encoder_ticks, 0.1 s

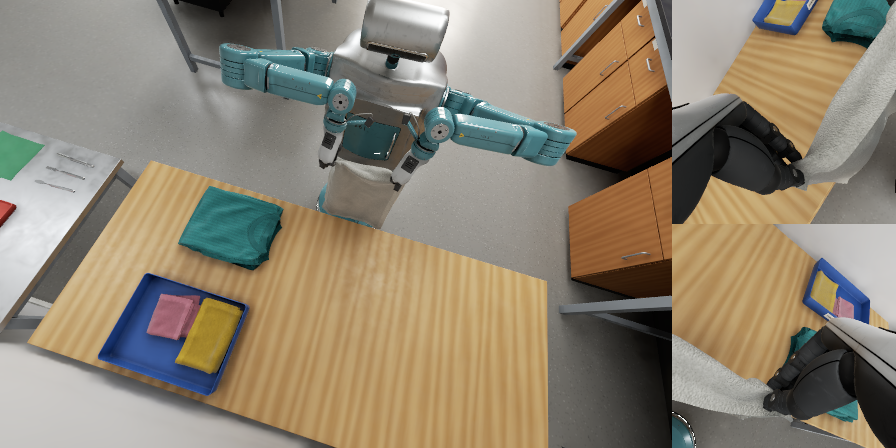R joints 124 30 -89 126 99 -95 108, 344 -85 1164, -26 5 -96, 94 -21 -27, 1, tips 14 34 126, 20 50 125, 4 50 125. L joints 132 46 -96 132 102 -80 68, 340 133 1170, -25 8 -96, -92 29 26, 2, tips 14 -35 126, 22 -53 126, 3 -51 126. Torso joints 345. Base. Camera 830 26 1887, -37 -4 -93, -30 95 7
3463,2394,1033,3487,3172,971,3276,1,14,34,126,20,50,125,4,50,125,3546,2570,951,3545,3204,1139,2824,2,14,-35,126,22,-53,126,3,-51,126,345,0,0,2048

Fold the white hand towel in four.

3463,2390,1009,3456,3135,986,3242,0,16,53,120,20,39,122,5,46,124,3528,2571,942,3514,3170,1149,2796,0,17,-55,119,21,-42,121,4,-45,123,345,0,0,2048
